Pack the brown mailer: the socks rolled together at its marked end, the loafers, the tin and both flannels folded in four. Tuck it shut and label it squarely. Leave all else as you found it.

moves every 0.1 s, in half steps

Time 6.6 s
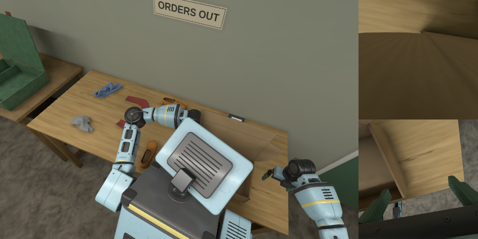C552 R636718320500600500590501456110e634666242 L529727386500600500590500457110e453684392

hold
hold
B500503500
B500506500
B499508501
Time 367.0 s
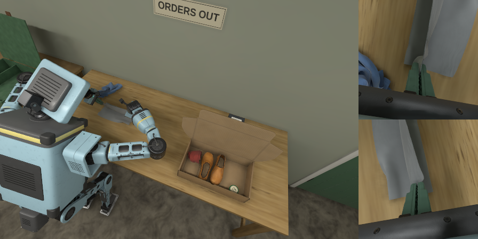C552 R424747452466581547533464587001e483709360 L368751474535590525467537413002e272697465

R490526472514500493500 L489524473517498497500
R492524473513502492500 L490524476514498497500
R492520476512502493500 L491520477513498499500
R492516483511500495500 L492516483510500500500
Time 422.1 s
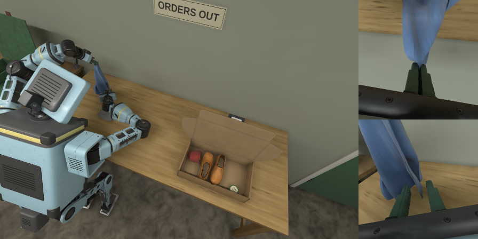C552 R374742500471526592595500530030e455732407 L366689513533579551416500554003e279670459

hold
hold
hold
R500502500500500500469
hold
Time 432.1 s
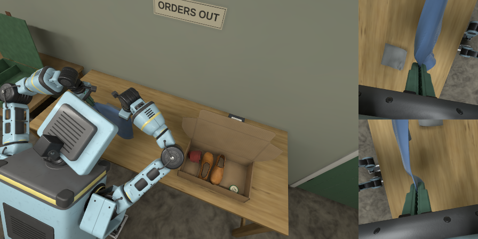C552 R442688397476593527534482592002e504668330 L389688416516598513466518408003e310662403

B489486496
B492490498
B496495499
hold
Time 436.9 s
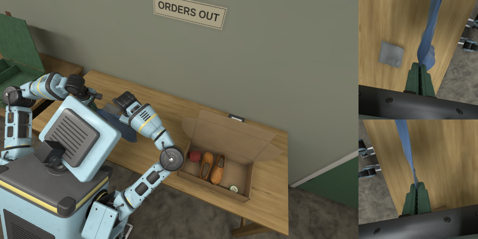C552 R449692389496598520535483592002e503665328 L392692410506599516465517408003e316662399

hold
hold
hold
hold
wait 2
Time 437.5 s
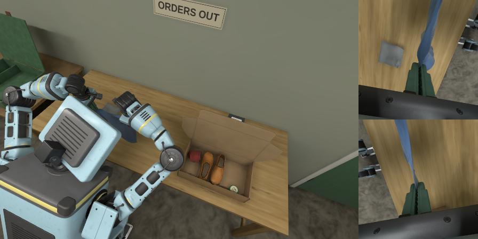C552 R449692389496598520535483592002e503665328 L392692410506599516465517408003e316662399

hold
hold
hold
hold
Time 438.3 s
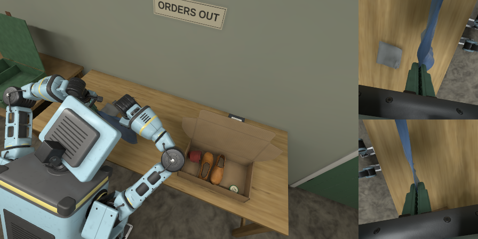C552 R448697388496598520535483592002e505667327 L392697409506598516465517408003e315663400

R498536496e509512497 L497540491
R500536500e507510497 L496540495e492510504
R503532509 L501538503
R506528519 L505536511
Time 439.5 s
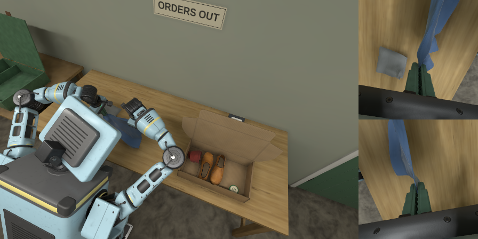C552 R453713401497597522535480592002e506675332 L397717422507598518465519408003e317673405

R508510517 L508512520504500498500
R504508512 L504510515503498499500
R503504507
Re499494497
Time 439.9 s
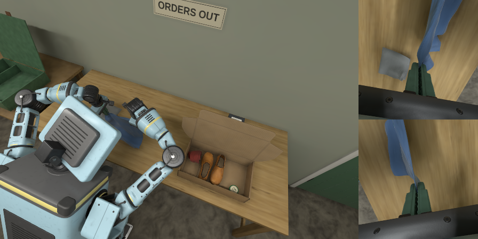C552 R454715404497597523535480591002e505676333 L398718424507598519465520408003e318674405

hold
hold
hold
hold
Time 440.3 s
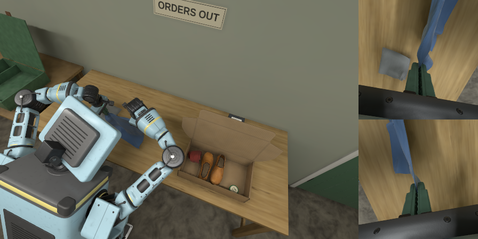C552 R454715403497597523535479591002e505676333 L398718424507598519465521408003e318674405

hold
hold
hold
hold
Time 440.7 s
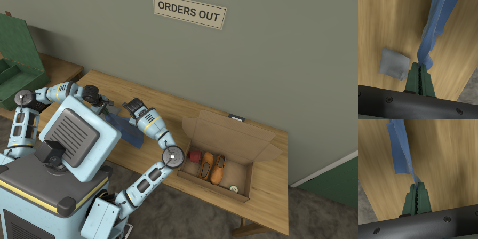C552 R454714403497597523535479591002e505676333 L398718424507598519465521408003e318674405

hold
hold
hold
hold
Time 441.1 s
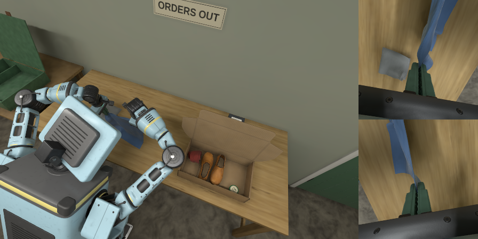C552 R454714403497597523535479591002e505676333 L398718424507598519465521408003e318674405

hold
hold
R503506509 L503506509
R508512517501500498500 L506514519503500499500
R511520527503500499500 L509522526
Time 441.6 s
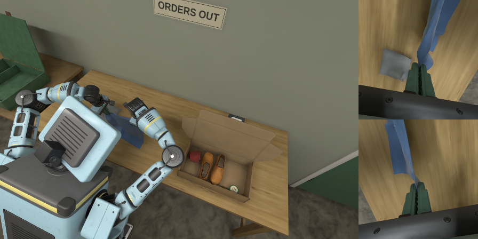C552 R455716405498597523535479591002e505676334 L399720426507598520465521409003e319675405

R512524532503498499500 L510524531503500499500
R514526533503498499500 L511526534503500499500
R515526535504500498500 L512526535503500499500
R515526535 L514528533503500499500
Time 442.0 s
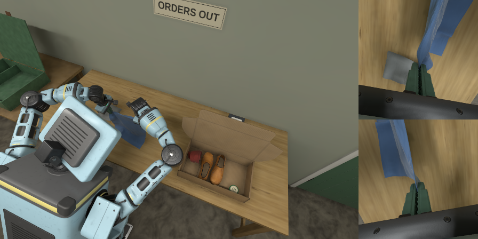C552 R458721413498597525534477591002e504680337 L401725433508597521465523409003e322678407

R514526533503500499500 L512526532503500499500
R514528533504500498500e492508512 L512528532504500498500
R514528533504500498500 L512528532e512512503
R512526532 L510528531503500499500e517512504
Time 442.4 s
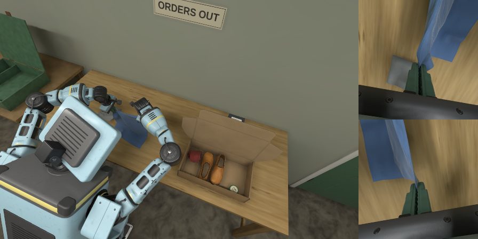C552 R460728420499596527534475591002e502683340 L404731440509597523465525410003e325682408

R514528533503500499500 L512528532e513510502
R514530533504500498500 L512528532504500498500e518516505
R514528533 L512528532e518520505
R512528532503500499500 L512528532503500499500e521520505
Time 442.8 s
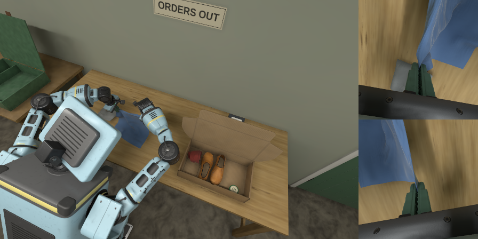C552 R463734427500596528534473590002e500686343 L407737447510596525466527410003e329685409

R512528532 L512526532e521514502
R512526528 L511524530
R510524524 L509522526
R508516520 L508516520
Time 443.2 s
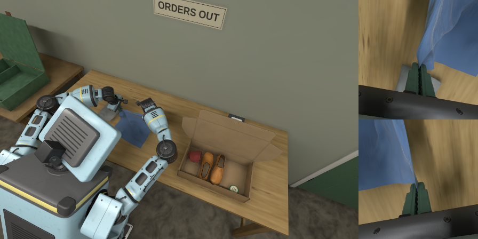C552 R466740434500596529534472590002e497690347 L409743454510596525466527410003e333689410

R505512513 L504510515
R503506507 L502504508
L501502503
hold
hold
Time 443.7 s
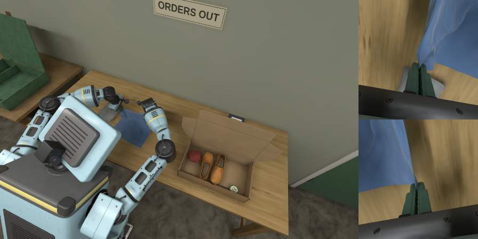C552 R466741436500596529534472590002e496691348 L410744456510596526466527410003e335690410

R498500492 L497502493
R494500481502502501500 L496504488
R489498470503502499500 L494506484503500499500
R486498464 L493510478
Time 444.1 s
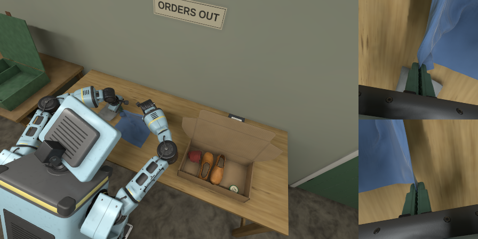C552 R465741432500595531535471589002e499691345 L409745454510596527465528411003e333690410

R487502462503502499500 L491510474503502499500
R487504462504502498500 L491510474503502499500
R485504461504502498500 L491510477504502498500
R487506462504502498500e518494481 L491512477504502498500
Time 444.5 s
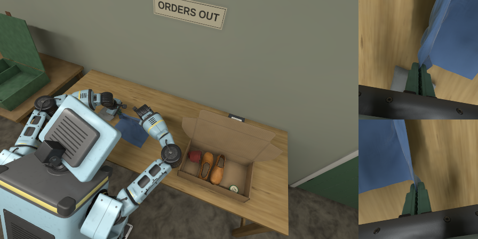C552 R462742423502594533535468588002e504690340 L408747448511595529464531412003e328690410

R488510465504502498500e515492481 L491512477504502498500
R488514465504502498500 L493512478504502498500
R487516462504502498500 L493514478506502499500e484496499
R486510467504502498500 L495506479506502499500
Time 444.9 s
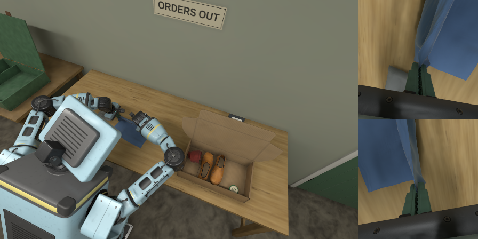C552 R459744415504593536536465586002e507689336 L406750443514594532463535414003e324690410

R489518466504502498500 L493512478506502499500
R488522468506502499500 L492516480504502498500
R489522470507502497500 L494516481507502497500
R490524472507502497500 L495518482507502497500
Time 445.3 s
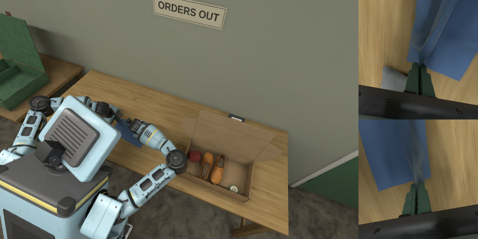C552 R456749408506591540537460584002e510691334 L405753438516592536463539416003e321691410

R490528472507502497500 L494520484507502497500
R491530474507502497500 L494520484507502497500
R491530477505502496500 L496520485507502497500
R493530478505502496500 L496522488507502497500
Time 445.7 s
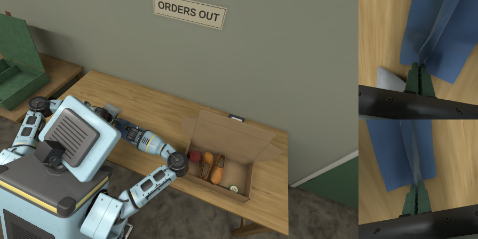C552 R454755402509589544537456581002e511694333 L404758435518590540462544419003e319693410

R493528478508502496500e504510498 L498520489508502496500
R495526482508502496500e499506502 L498518492508502496500
R496520488507502497500e499506502 L497514493
R496514492e499508502 L499510494504500498500
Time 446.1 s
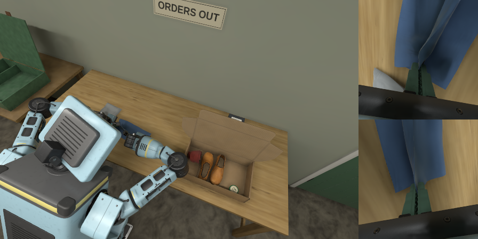C552 R453761398512586549537450578002e511696333 L403761433521587544462549421003e317695410

R498508496e499506502 L499508497503500499500
Re499506502
hold
hold
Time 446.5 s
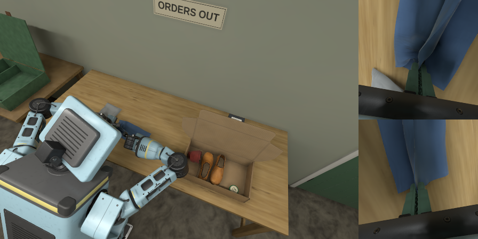C552 R452762398512586549538450578002e511697333 L403763432521587545462550422003e317696410

hold
hold
L499500502
L498500503
hold
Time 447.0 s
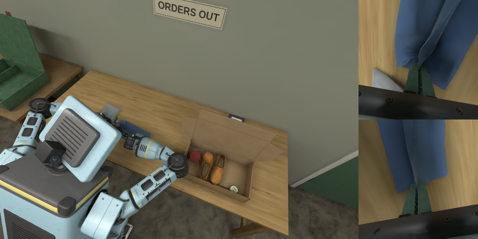C552 R452762398512586549537450578002e511697333 L403762433521587545462550422003e317696410

hold
hold
R499502494503500499500 L504500505503500499500e507496500
R498504489504500498500 L509500508504500498500e507494500
R498504489504502498500 L510500510504500498500
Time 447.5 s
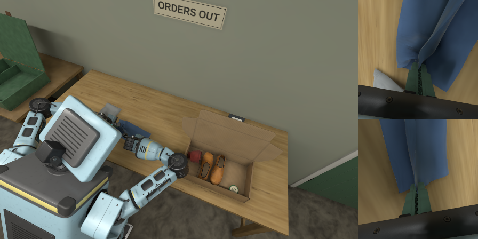C552 R452762397512585551537449577002e511698333 L404762433522586546463551423003e318695410

R497504491504500498500 L510500510504500498500
R497504493
R499500497501500498500
L499500502
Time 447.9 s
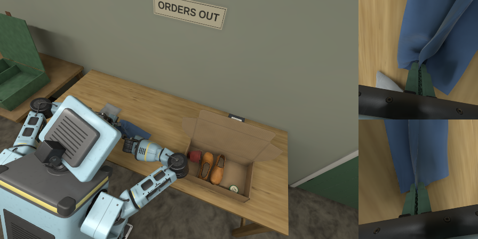C552 R451763396513584552537447576002e511698333 L406762435523585547463553423003e319696410

hold
R503498499500500500522 L499500502502500501523
R501492498 L498492499
R499486497 L498482496
